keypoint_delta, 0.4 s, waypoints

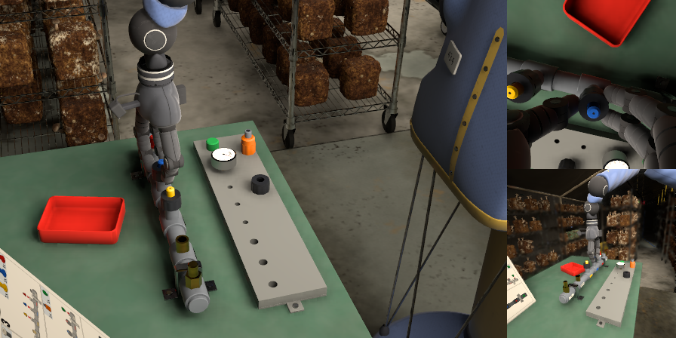R -157 779 1105, 0 100 -1, -46 0 89, 24, tips 0 -24 175, 15 23 177, -15 22 177. Camera 862, 0 58 82, 100 -1 0

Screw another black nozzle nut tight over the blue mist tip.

R497499500470501511530501488t500525489i500480493m500481493
